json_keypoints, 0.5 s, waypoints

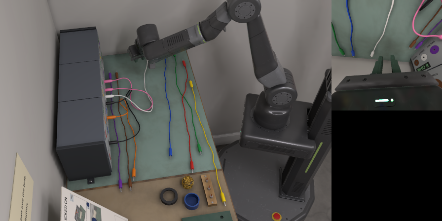R 641 -41 84, 32 -38 -87, 77 64 0, 21. Base. Camera 263 1071 1130, 15 -63 -77, -97 -22 -1
{"arm": {"points": [603.3, 4.6, 188.1, 625.4, -54.0, 83.7, 657.0, -27.6, 83.7]}, "base": [0.0, 0.0, 0.000]}

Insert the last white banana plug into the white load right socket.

{"arm": {"points": [608.5, -51.5, 159.8, 609.0, -114.6, 55.7, 647.8, -100.7, 55.5]}}
